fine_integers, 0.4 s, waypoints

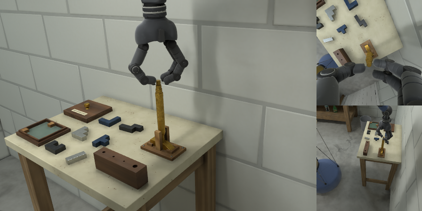R 857 -56 220, 0 1 -100, 79 -61 0, 17, tips 0 -21 158, 15 19 160, -15 19 160. Camera 188 -532 509, 74 54 -40, 56 -83 -7
85688,-5648,21987,-28154,-13846,-105,1692,0,-2057,15837,1517,1904,16028,-1517,1865,15985

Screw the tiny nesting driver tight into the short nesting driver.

85688,-5542,21949,-28157,-13842,-106,347,0,-1403,15838,1517,1078,16037,-1517,1043,15992
